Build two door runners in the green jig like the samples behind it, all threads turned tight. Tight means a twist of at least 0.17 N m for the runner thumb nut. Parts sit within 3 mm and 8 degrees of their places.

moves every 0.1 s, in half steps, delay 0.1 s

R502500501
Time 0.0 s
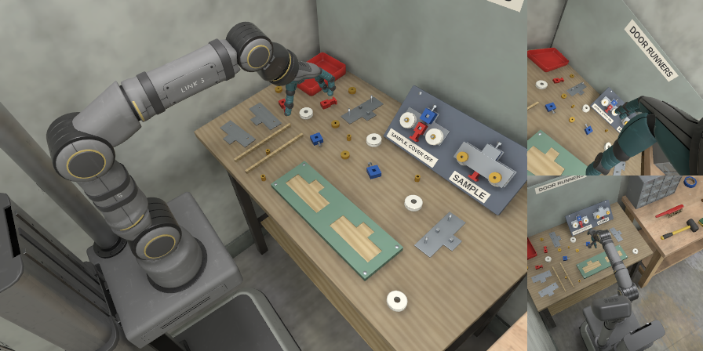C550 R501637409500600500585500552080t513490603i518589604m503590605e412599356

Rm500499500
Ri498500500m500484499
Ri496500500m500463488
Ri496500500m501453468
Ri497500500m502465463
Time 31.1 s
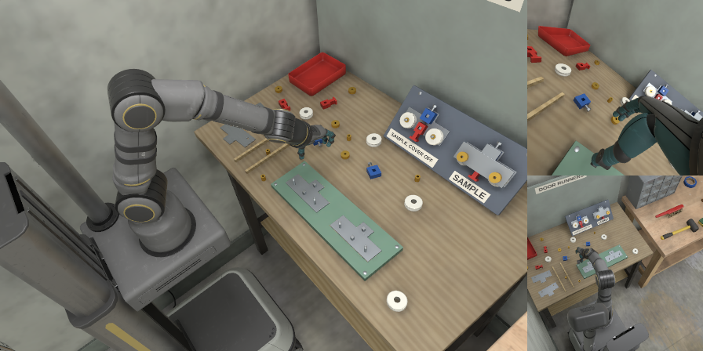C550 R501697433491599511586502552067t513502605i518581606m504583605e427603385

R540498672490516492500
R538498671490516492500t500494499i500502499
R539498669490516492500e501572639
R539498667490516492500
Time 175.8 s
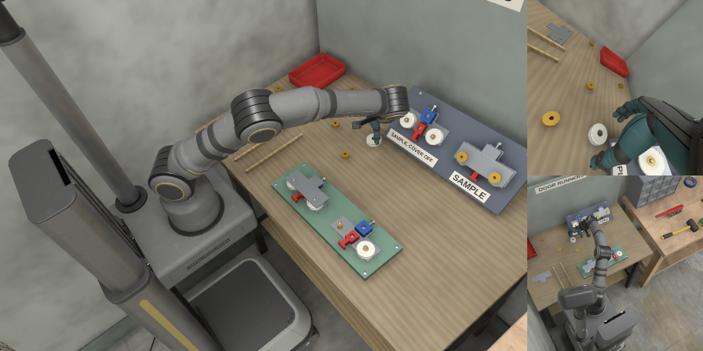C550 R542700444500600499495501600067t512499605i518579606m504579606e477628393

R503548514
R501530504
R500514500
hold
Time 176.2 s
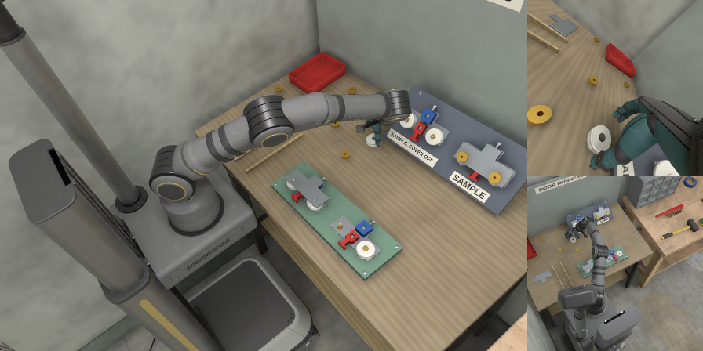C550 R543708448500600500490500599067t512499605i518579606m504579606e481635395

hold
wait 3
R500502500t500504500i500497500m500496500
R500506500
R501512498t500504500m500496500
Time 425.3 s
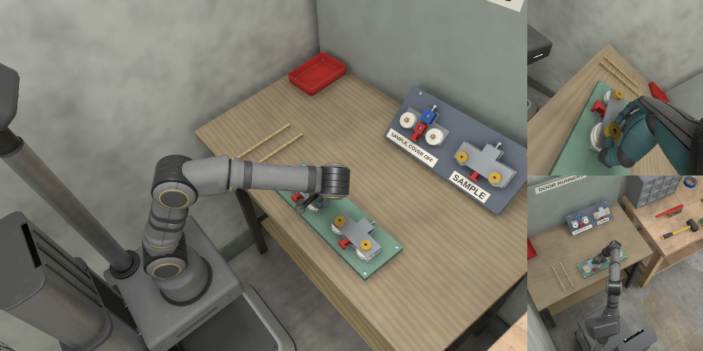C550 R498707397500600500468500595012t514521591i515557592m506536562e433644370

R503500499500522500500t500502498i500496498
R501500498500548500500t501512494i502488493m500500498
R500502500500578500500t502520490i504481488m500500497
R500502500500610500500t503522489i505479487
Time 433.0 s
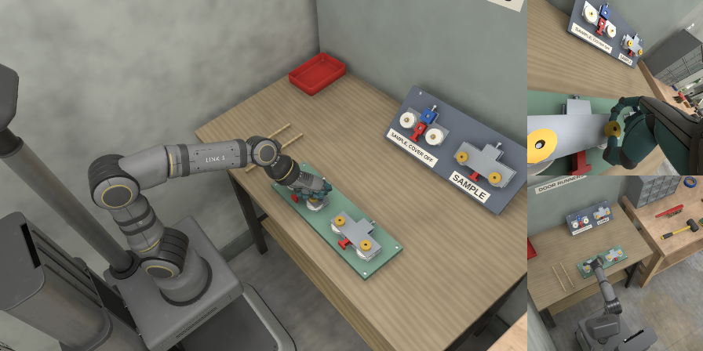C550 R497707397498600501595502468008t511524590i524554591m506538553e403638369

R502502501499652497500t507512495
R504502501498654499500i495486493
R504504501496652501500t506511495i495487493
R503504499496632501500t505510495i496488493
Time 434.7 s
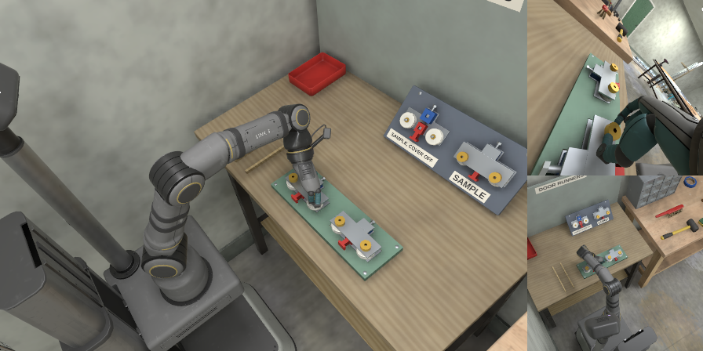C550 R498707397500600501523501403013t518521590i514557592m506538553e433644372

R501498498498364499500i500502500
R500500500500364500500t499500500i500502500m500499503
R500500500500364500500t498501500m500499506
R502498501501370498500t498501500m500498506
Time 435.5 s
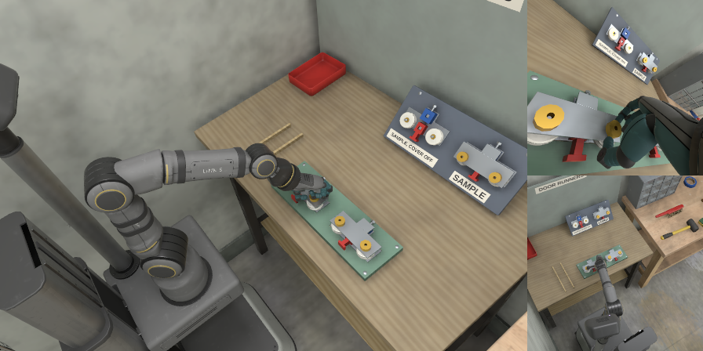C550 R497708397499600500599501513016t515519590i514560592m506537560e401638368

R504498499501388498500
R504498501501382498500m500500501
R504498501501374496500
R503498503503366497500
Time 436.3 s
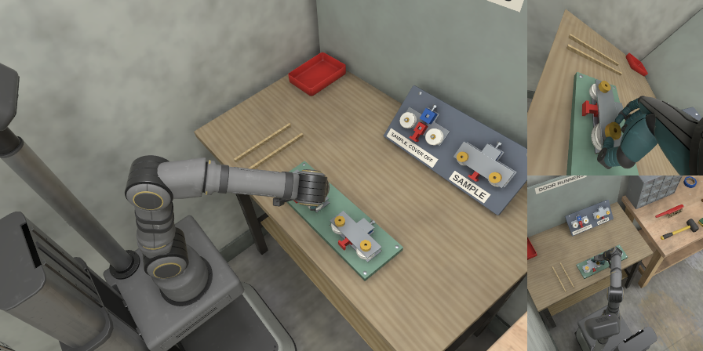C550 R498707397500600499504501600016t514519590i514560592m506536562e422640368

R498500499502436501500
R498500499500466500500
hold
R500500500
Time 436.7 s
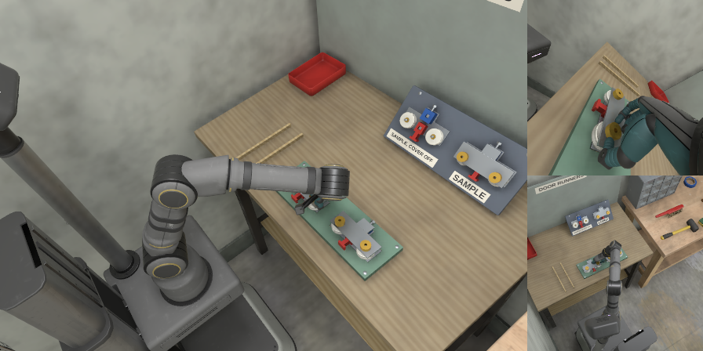C550 R498707397500600500468500595016t514519590i514560592m506536562e433644370

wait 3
Rt500504500i500495500
R502500501t500505500
R502500501500508500500t501504500i501495500
R502500501500522500500i500500499
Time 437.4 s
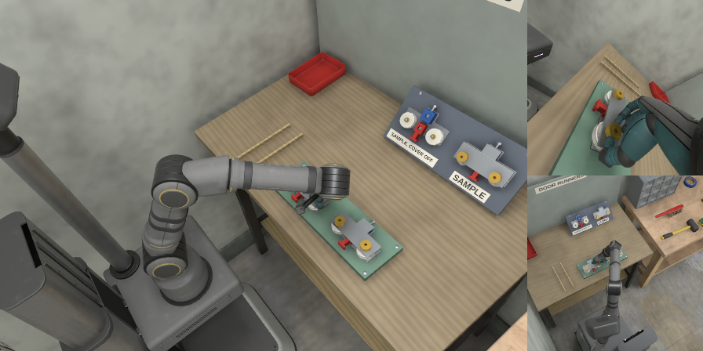C550 R498707397500600500468500595012t514522590i514557592m506536562e433644370

R502500501500550500500t501506497i502491496m500500499
R502502501500578500500t501516492i503483490m500500497
R500502500500608500500t503522488i505477485
R499502497500628500500i504478486m500500497
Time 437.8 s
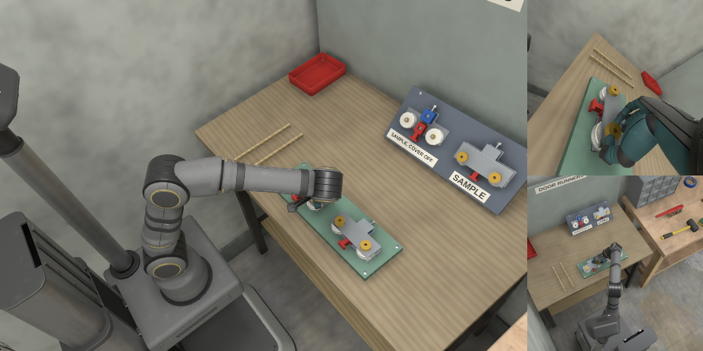C550 R498707397500600500490500600010t515523590i516555591m506537561e428642369

R499504497500640500500t502523488i503477486m500500497
R499504497500642500500t501522489i505478487
R499502497503632499500t500520489m500500497
R500504500503618499500t500519490i504479488e435498502
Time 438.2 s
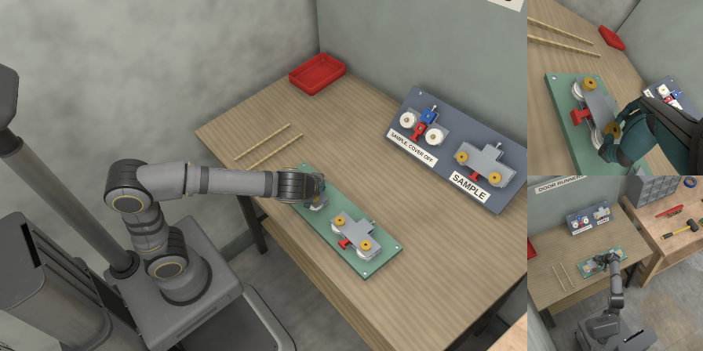C550 R498707397499600499561501579009t517524590i515556592m506537557e411638365

R500504500503608499500t499518491i504480489m500500497
R500504500500604500500t499517491i504481489
R500504500500606500500t499516492i504482490
R500504500498610499500t499515493m500501499
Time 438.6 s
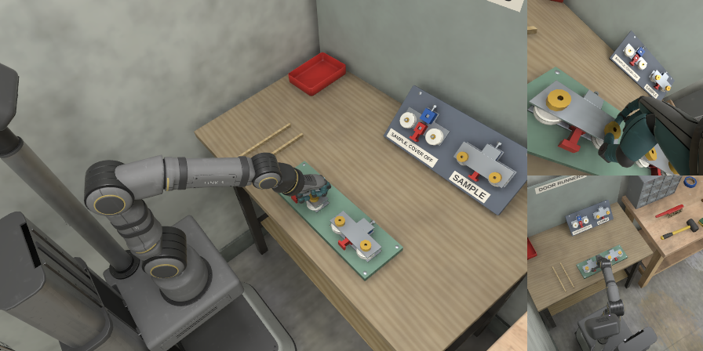C550 R498707397499600500597501526009t516524590i515556592m506537554e402637366

R500504500498624499500i504483491m500501499
R502504501498636499500
R502504501499646497500
R502504501499650497500
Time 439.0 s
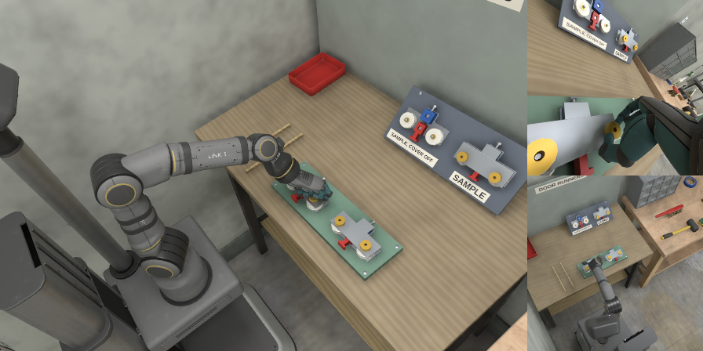C550 R498708397498600500592502460010t516524590i514556592m506538553e407638370

R502504501499650497500
R502504501498644499500
R502504501497620501500t499515493
R500504500497590501500
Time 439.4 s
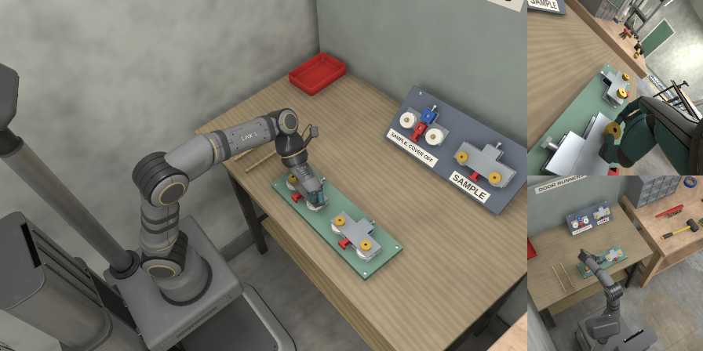C550 R498707397501600501531501405010t516524591i514555592m506538553e429642371

R501504498497554501500
hold
hold
hold
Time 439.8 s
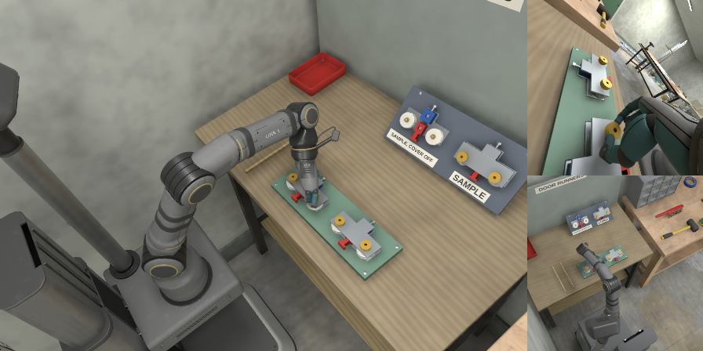C550 R498708397501600500492500400010t515523590i515555592m506538553e438647374

hold
R501502498501498503500t499510496i502488495
R501500498501490503500t500502499i501497499
R501500498499460502500t500499500i500501500
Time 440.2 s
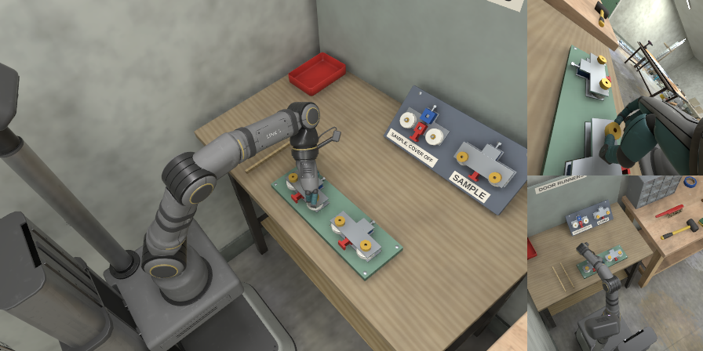C550 R498708397500600500491500400010t515523590i514555592m506538553e438647374

R501498498500426500500t500498500i500502500
R501498498500390500500t499498500i499503500
R501498498500368500500t499497500i499503500
R501498498500356500500i500502500
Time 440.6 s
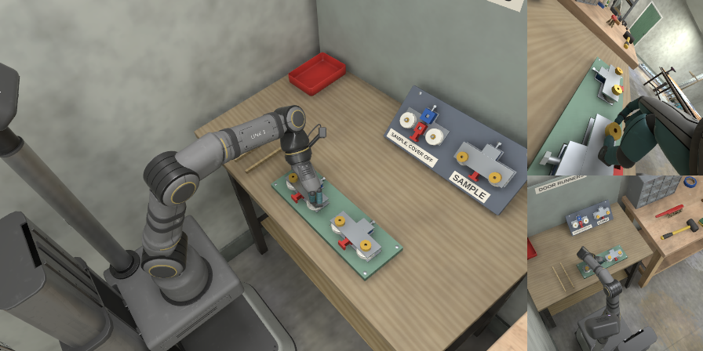C550 R498708397500600501534501406014t515521590i514558592m506538553e431643372

R500500500500352500500
R500498500500356500500m500499502
R502498501499364497500m500500505
R504496499501374496500m500500505
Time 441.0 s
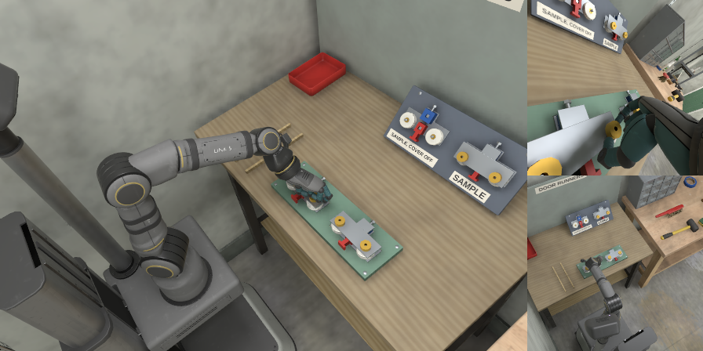C550 R497708397498600500592502461016t514519590i514559592m506537554e409638370

R504496499501384496500m500500505
R507496498501390496500
R504498499501392496500m500499503
R504498499501392498500
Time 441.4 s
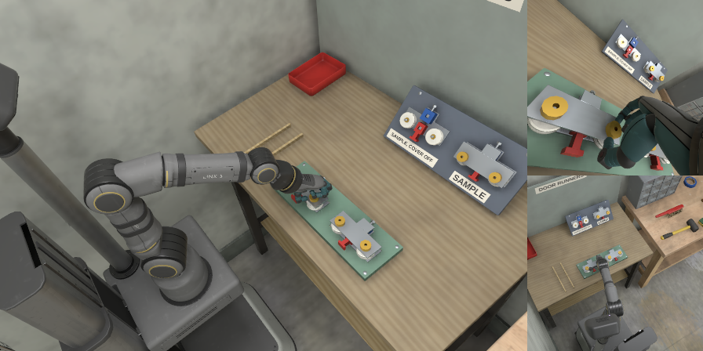C550 R497708397499600500596501526016t514519590i514559592m506537560e401638367

R504498501501386498500
R504498501501374498500
R503498503501362498500
R503498503503352499500m500501501
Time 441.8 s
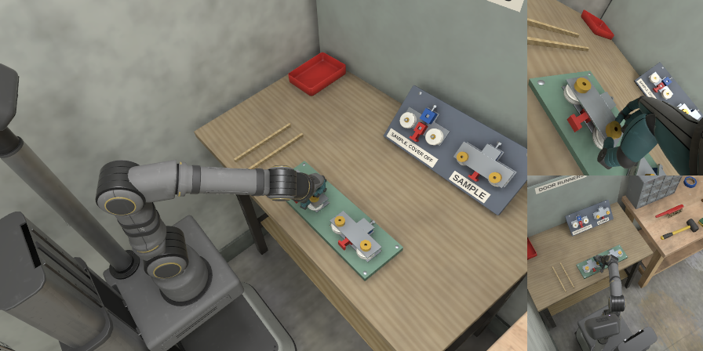C550 R498708397499600499560502580016t514519590i514559592m506536561e409637365

R504500501503354499500
R502500501504374499500
R500500500502402501500
R498500499502440501500
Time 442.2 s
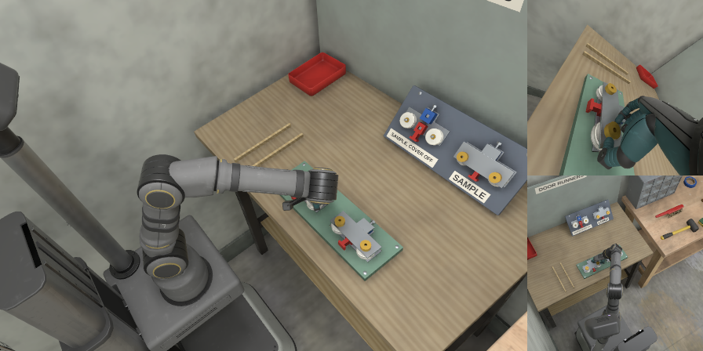C550 R498707397500600500486500599016t514519590i514559592m506537562e427641369

hold
R500500500
hold
hold
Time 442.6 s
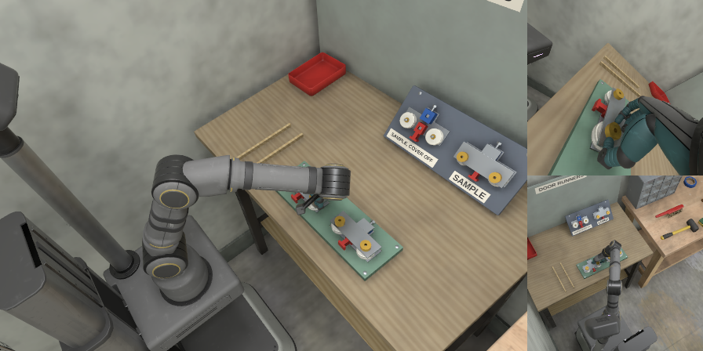C550 R498707397500600500468500595016t514519590i514559592m506537562e433644370

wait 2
Rt500505500i500495500
hold
R502500501500508500500i500495500
R502500501500520500500t499498500i500499499
R500500500500548500500t501507497i502490495m500500499
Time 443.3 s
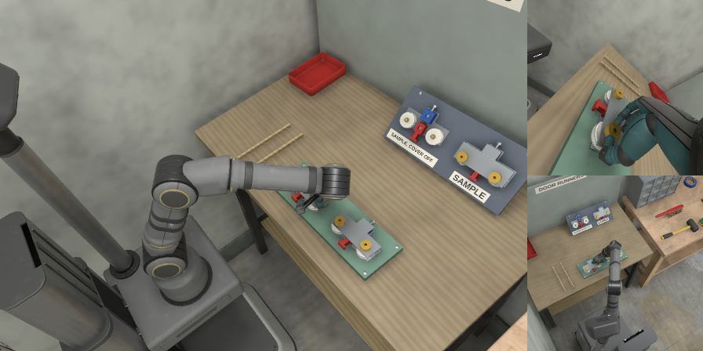C550 R498707397500600500469500595011t514522591i514556592m506537562e433644370

R501502498500578500500t502517492i504483490m500500497
R501502498500608500500t503523488i505479486
R501502498500626500500i505480487m500500497
R501502498500638500500i505479487m500500497
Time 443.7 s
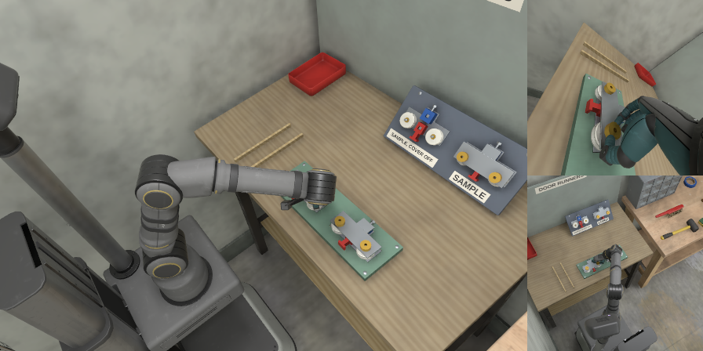C550 R498708397500600500505500600010t514523590i515554591m506537560e425640368

R501504498500642500500
R501504498500632500500t503521489i504480488m500500497
R501504498503618499500t503519490i504481490
R500504500503608499500t503518491i504482491m500500498e454502515
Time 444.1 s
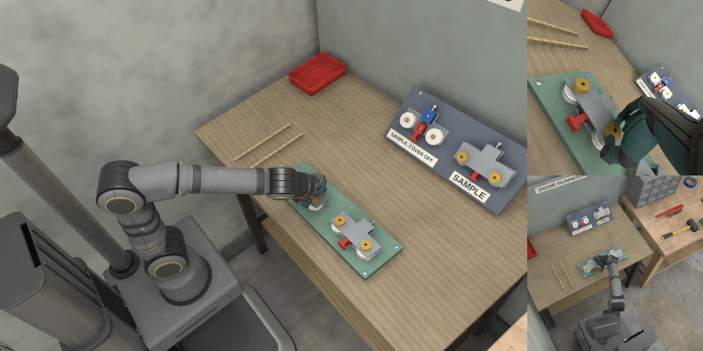C550 R498708397499600499574502567010t514523591i515555591m506537557e408637364

R500504500501604498500t503517492i503483492m500500498
R500504500500604500500t502516492i503484492m500500498
R500506500500608500500t502515493i503485493
R500506500498620499500t502514493m500501499
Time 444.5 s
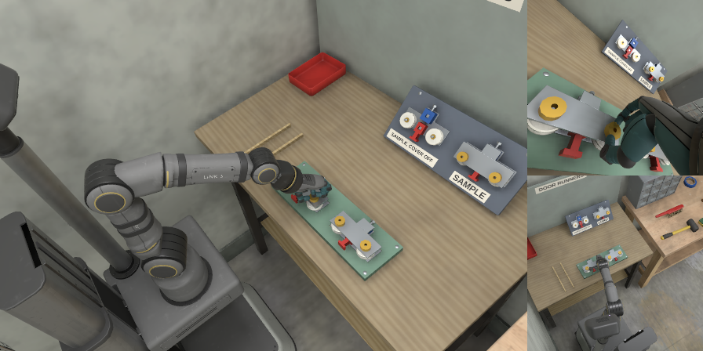C550 R498708397499600500599501512010t514523591i514555591m506537554e402638367

R500504500498632499500i502486493
R502504501499640497500
R502504501499644497500
R502502501497646497500
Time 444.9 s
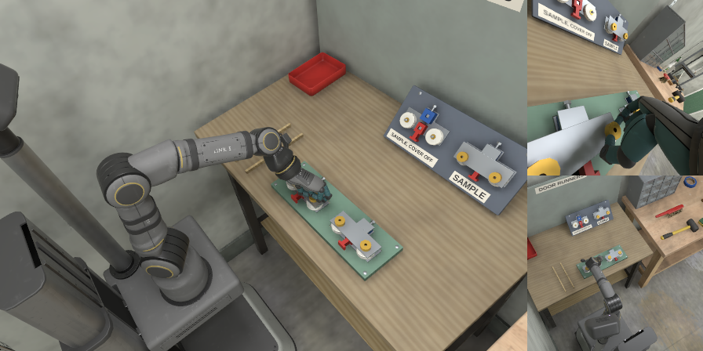C550 R498708397498600501583502445010t514523590i514555591m506538553e411638370

R502502501496638499500
R500502500496616501500
R500504500497584501500
R500504500497550501500
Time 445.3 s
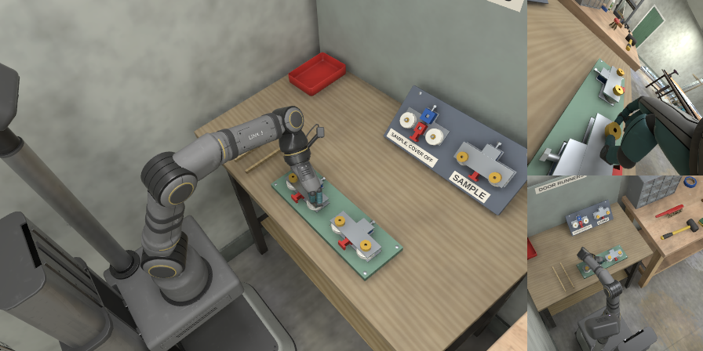C550 R498708397501600501521501402010t514523590i514555591m506538553e432643372

hold
R501502498499508502500
hold
hold
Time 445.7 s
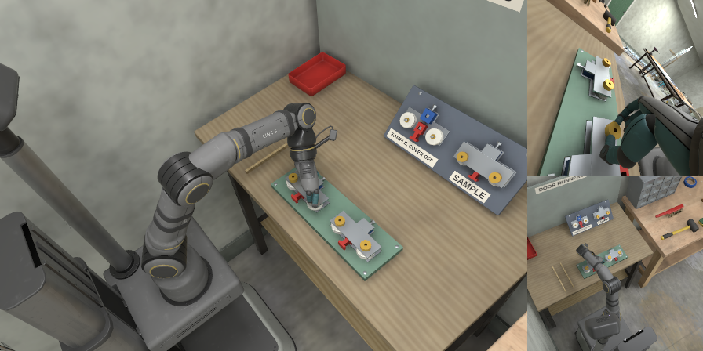C550 R498708397501600500499500400010t514523590i514555591m506538553e437646373

R501502498499498502500t502513494i502487494
R501500498499490502500t501506498i501494498
R501500498499460502500t500499500i500501500
R501498498500426500500
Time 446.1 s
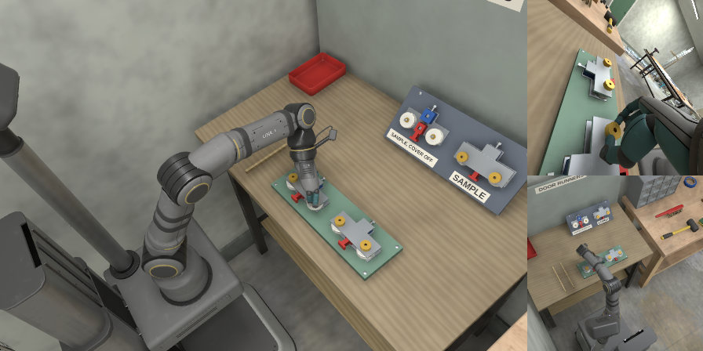C550 R498708397500600500502500400010t514523590i515555591m506538553e436646373

R501498498500392500500t499498500i499502500
R501498498500370500500t499497500i500502500
R500500500500358500500i500502500
R500500500500356500500t499498500
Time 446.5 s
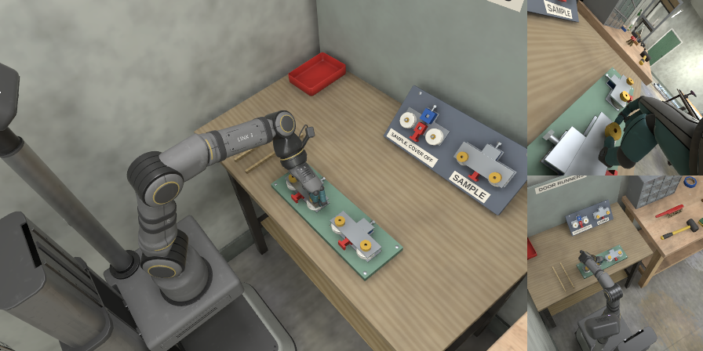C550 R498708397500600501558501419015t514520590i514558592m506538553e423640370

R502498501498362499500m500499503
R503496499499368497500t501500500i500501500m500500505
R504496499501376496500t501501500m500500505
R504496499501384496500m500499504
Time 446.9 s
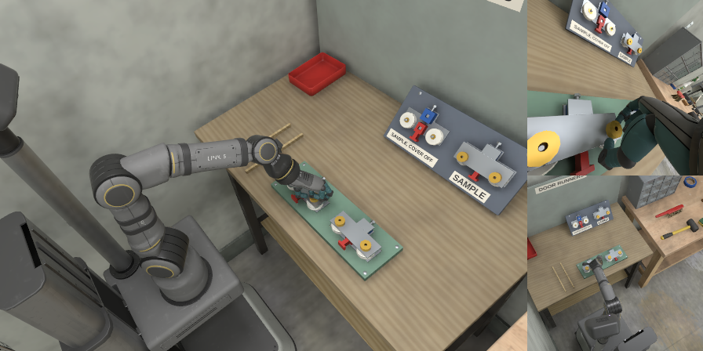C550 R497708397498600500599502484016t514519590i514559592m506537557e404638369

R506496500501390496500
R506498500501392498500m500499502
R504498499501390498500
R504498501501384498500
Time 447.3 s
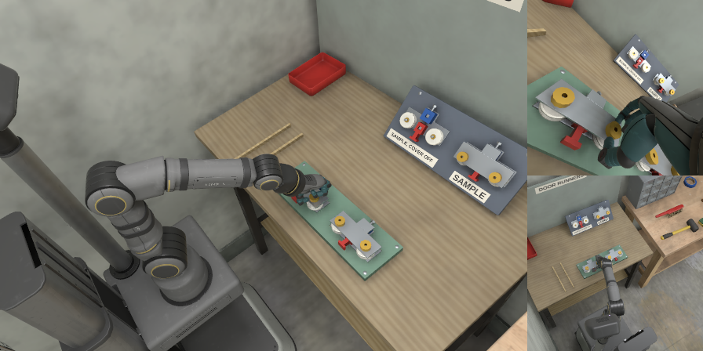C550 R498708397499600500589501545015t514520590i514559592m506536560e403638365

R504498501501372498500m499500502
R503498503503362499500
R503498503503354499500
R502498501503360499500
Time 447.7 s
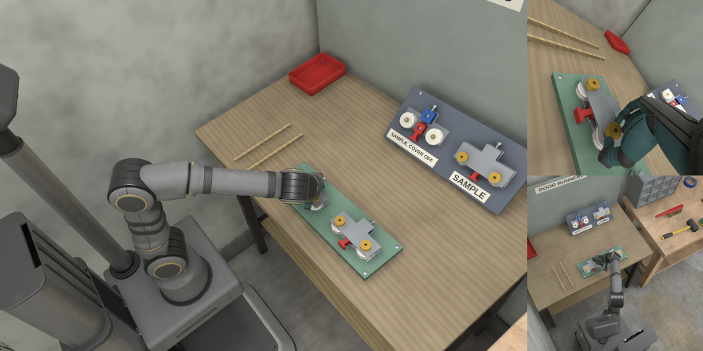C550 R498708397499600499537502593015t514520590i514559592m505536562e414638366

R502500501503382499500
R500502500502412501500
R500502500502448501500
hold
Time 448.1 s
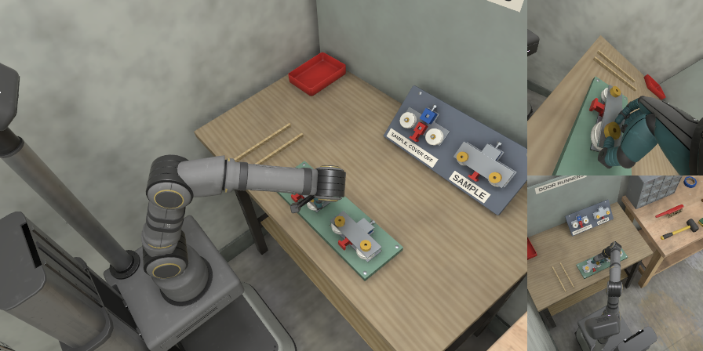C550 R498708397500600500474500596015t514520590i514559592m505536562e431643369

R500500500500492500500
hold
hold
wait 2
Rt500504500i500496500
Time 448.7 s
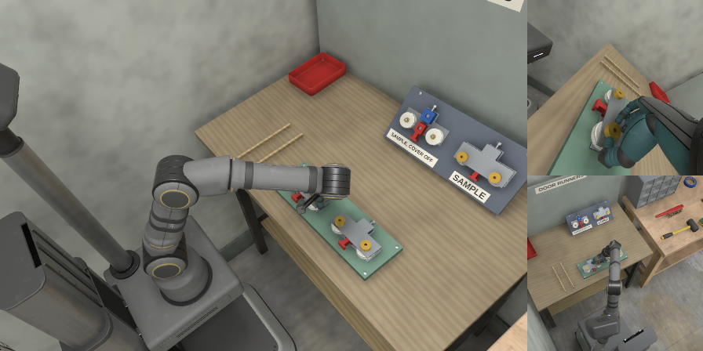C550 R498708397500600500467500595015t514520590i514559592m505536562e433644370

R500498500t500505500i500495500
R500498500500508500500i500495500
R500500500500522500500t500503498i501496498
R500500500500550500500t501513494i502488493m501500498
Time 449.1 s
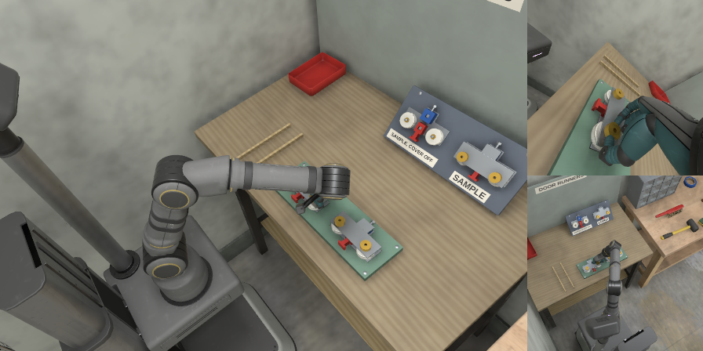C550 R498707397500600500469500595011t514522591i514556592m505536562e433644370

R500502500500578500500t502521489i504481487m501500497
R500502500500608500500t503523488i504480487
R500502500500630500500t504522489i504480489m500500497
R500502500502640501500t506523487i504478487
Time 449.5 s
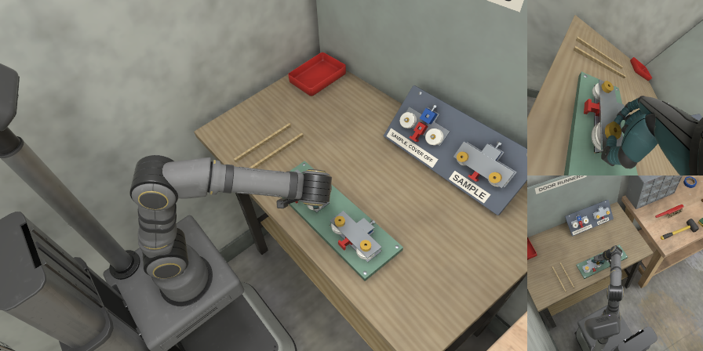C550 R498708397500600499515501599009t512524590i516555591m506536559e424640368

R500504500502642501500i503479487m500500497
R501504498503632499500t506522488i504479488
R500504500501620498500t505521489i504480489m500500497
R500504500501612498500t505520489i503481489
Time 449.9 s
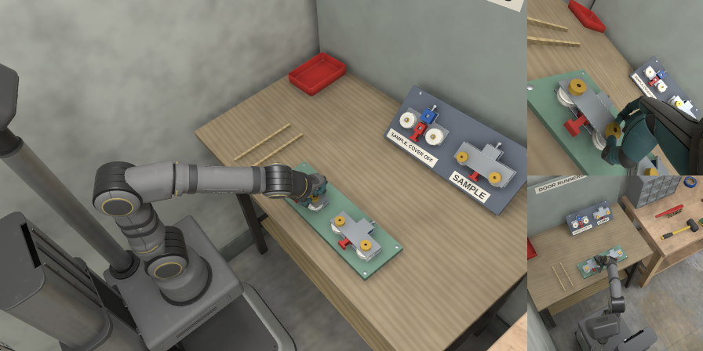C550 R498708397499600499580501559009t512524590i515555591m506536556e407637364

R500504500501606498500t505519490i503482490m500500498e473502528
R500504500501606498500t505518491m500501498
R501504503500608500500t506517491i501483491
R501504503500618500500t506516492m500501499
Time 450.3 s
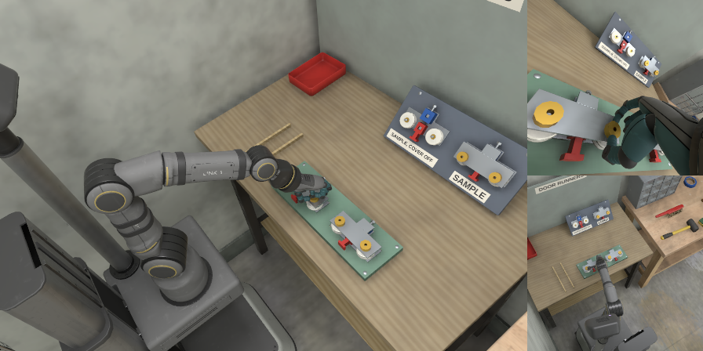C550 R498708396499600500600501502008t512525590i518555591m506537553e401638367

R502504501498632499500i500484492
R502504501498644499500
R502502501499650497500
R502502501499654497500
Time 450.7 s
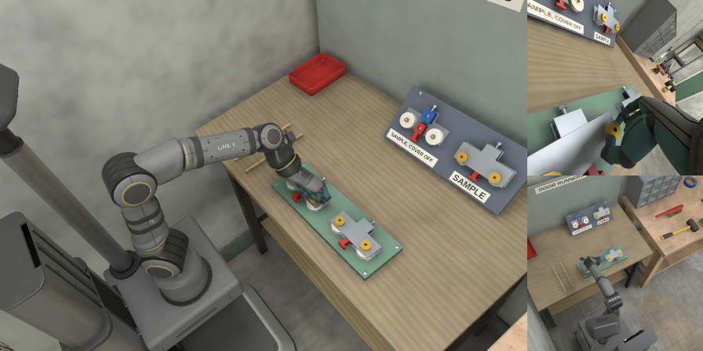C550 R497708397499600501575502434010t513524590i514555591m506538553e411638370

R502504501496652499500
R502504501496630501500
R501504498495602502500t505516492i503485492
R501504498497564501500
